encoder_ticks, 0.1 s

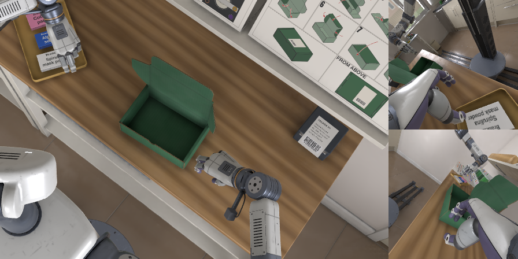R joints 43 65 -55 105 114 -60 -66, 449 -212 974, 0 21 -98, 3 98 21, 36, tips 15 21 124, 24 72 125, 6 72 125, -10 41 66, -21 39 60. L joints 65 62 -73 80 117 -90 -102, 477 353 966, -2 -1 -100, 45 89 -2, 70, tips 15 -4 124, 24 -89 125, 6 -89 126, -10 -41 66, -22 -39 59. Torso joints 776. Base. Camera 64 -320 2385, 31 15 -94, 60 -80 7
2543,2783,1420,3247,3346,1362,1297,36,15,21,124,24,72,125,6,72,125,-10,41,66,-21,39,60,2785,2754,1212,2962,3376,1024,891,70,15,-4,124,24,-89,125,6,-89,126,-10,-41,66,-22,-39,59,776,0,0,2048

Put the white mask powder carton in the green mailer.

2543,2783,1420,3246,3347,1361,1296,36,15,20,125,24,72,125,6,73,125,-10,41,65,-21,39,60,2779,2731,1211,2843,3345,954,750,70,15,-4,125,24,-89,126,6,-89,126,-10,-40,66,-21,-39,60,776,0,0,2048
